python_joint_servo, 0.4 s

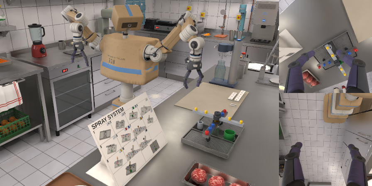R joints 150 26 -110 119 -71 49 92, 288 -193 289, 0 0 -100, 0 100 0, 126, tips 0 -74 146, 0 74 147. L joints 12 145 -34 102 -61 48 62, 183 600 269, 1 0 -100, -87 50 0, 59, tips 0 38 146, 0 -38 146. Torso joints 550. Base. Camera 1407 1064 774, -76 -51 -40, -56 83 1
right.servo_j([2.610, 0.460, -1.912, 2.082, -1.236, 0.863, 1.612])
right.gripper.move(0.126)
right.move_thumb(0.000, -0.074, 0.146)
right.move_index(0.000, 0.074, 0.147)
left.servo_j([0.216, 2.526, -0.592, 1.778, -1.071, 0.846, 1.088])
left.gripper.move(0.059)
left.move_thumb(0.000, 0.038, 0.146)
left.move_index(0.000, -0.038, 0.146)
torso.move(0.550)
base.move(0.000, 0.000, 0.000)

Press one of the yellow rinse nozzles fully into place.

right.servo_j([2.609, 0.460, -1.911, 2.082, -1.235, 0.862, 1.613])
left.servo_j([0.227, 2.532, -0.545, 1.768, -1.150, 0.872, 0.959])
left.gripper.move(0.060)
